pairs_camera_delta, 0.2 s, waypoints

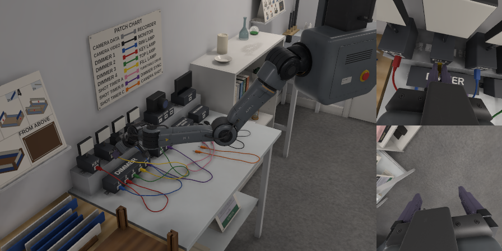R 810 -243 2268, 0 86 51, 88 -24 40, 94. L -315 127 1728, -54 49 68, 53 -43 73, 11. Base. Camera 1126, 0 -86 -51

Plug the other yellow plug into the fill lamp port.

R: position x=-1 y=+0 z=+0 | L: position x=+0 y=-1 z=-1 rotation rx=+0.3 ry=-0.2 rz=+0.3 grip=+13 | base forward=+0 left=+0 turn_left=+0.0
